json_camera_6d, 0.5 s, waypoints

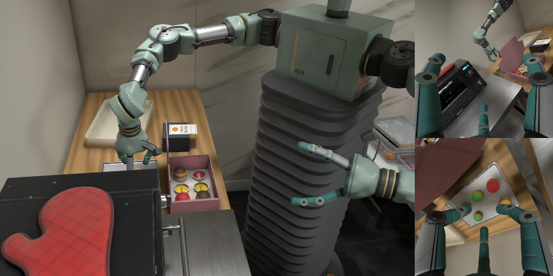R -222 83 1099, -7 70 72, -87 31 -38, 52, tips 0 -34 146, 29 17 147, -29 18 147. L 214 61 795, -91 -19 38, 42 -45 78, 142, tips 0 82 147, 71 -41 147, -71 -41 147. Base. Camera 870, 3 -83 -55
{"right": {"position": [-0.222, 0.083, 1.099], "rotation": [0.485, 0.649, -0.586, -0.872, 0.309, -0.380], "gripper": 0.052, "thumb": [0.000, -0.034, 0.146], "index": [0.029, 0.017, 0.147], "middle": [-0.029, 0.018, 0.147]}, "left": {"position": [0.214, 0.061, 0.795], "rotation": [-0.021, -0.870, -0.493, 0.424, -0.455, 0.783], "gripper": 0.142, "thumb": [0.000, 0.082, 0.147], "index": [0.071, -0.041, 0.147], "middle": [-0.071, -0.041, 0.147]}, "base": [0.000, 0.000, 0.000]}

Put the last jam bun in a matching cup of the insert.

{"right": {"position": [-0.223, 0.187, 1.155], "rotation": [0.354, 0.639, -0.682, -0.934, 0.210, -0.289], "gripper": 0.053, "thumb": [0.000, -0.034, 0.146], "index": [0.029, 0.017, 0.147], "middle": [-0.029, 0.018, 0.147]}, "left": {"position": [0.214, 0.061, 0.795], "rotation": [-0.021, -0.870, -0.492, 0.424, -0.454, 0.784], "gripper": 0.142, "thumb": [0.000, 0.082, 0.147], "index": [0.071, -0.041, 0.147], "middle": [-0.071, -0.041, 0.147]}, "base": [0.000, 0.000, 0.000]}
